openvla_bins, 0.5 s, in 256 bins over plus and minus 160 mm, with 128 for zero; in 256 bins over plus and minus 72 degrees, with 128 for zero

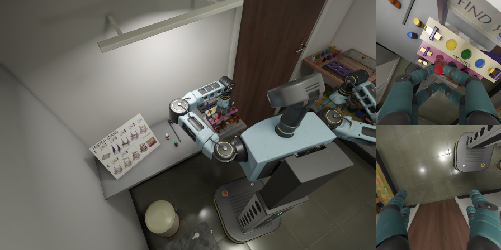R 774 -82 1031, 7 58 81, -96 27 -10, 112, tips 19 -66 131, 19 66 131, -19 66 131, -19 -66 131. L 211 -78 1157, 5 60 79, 50 -71 50, 10, tips 19 14 130, 19 -13 130, -19 -5 127, -19 6 127. Base. Camera 1061, -8 -58 -81

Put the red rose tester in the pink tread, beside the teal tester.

128 128 128 128 128 128 255 128 128 128 128 128 128 128 128 128 128 128 128 127 131 136 129 131 128 0 128 128 128 128 128 128 128 128 128 128 128 128 128 128 128
